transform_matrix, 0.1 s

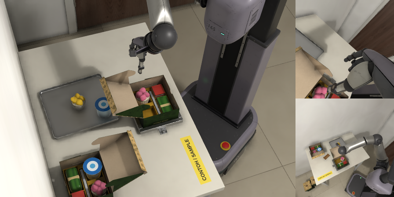R 452 -94 173, 24 -3 -97, -48 -87 -10, 46, tips 13 -1 105, 13 80 106, 5 36 62, -8 33 55. Base. Camera 1173 498 1311, -46 -34 -82, -64 77 4
matrix: 0.842 -0.483 0.241 0.452 -0.492 -0.870 -0.027 -0.094 0.223 -0.096 -0.970 0.173; gripper: 0.046; thumb: 0.013 -0.001 0.105; index: 0.013 0.080 0.106; middle: 0.005 0.036 0.062; ring: -0.008 0.033 0.055
base: 0.000 0.000 0.000

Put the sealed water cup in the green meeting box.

matrix: 0.914 -0.296 0.278 0.458 -0.317 -0.948 0.033 -0.112 0.254 -0.118 -0.960 0.187; thumb: 0.012 -0.001 0.105; index: 0.013 0.079 0.106; ring: -0.008 0.034 0.055
